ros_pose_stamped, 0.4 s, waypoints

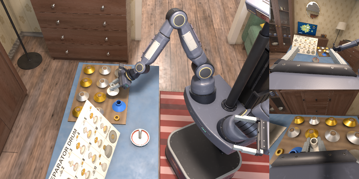R 566 -357 91, 77 -23 -60, -29 -96 0, 24. L 300 287 412, 77 -64 -7, -63 -77 8, 110. Base. Camera 816 534 1213, -25 -57 -78, -91 41 0
right_pose: {position: {x: 0.5660, y: -0.3568, z: 0.0912}, orientation: {x: 0.884, y: -0.131, z: 0.443, w: 0.067}}
right_gripper: {position: 0.0236}
left_pose: {position: {x: 0.3002, y: 0.2871, z: 0.4122}, orientation: {x: 0.697, y: -0.220, z: 0.631, w: 0.259}}
left_gripper: {position: 0.1100}
base: {forward: 0.0000, left: 0.0000, turn_left: 0.000}

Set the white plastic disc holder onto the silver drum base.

right_pose: {position: {x: 0.5464, y: -0.2845, z: 0.1454}, orientation: {x: 0.893, y: -0.043, z: 0.447, w: 0.023}}
right_gripper: {position: 0.0132}
left_pose: {position: {x: 0.2998, y: 0.2875, z: 0.4121}, orientation: {x: 0.697, y: -0.220, z: 0.632, w: 0.259}}
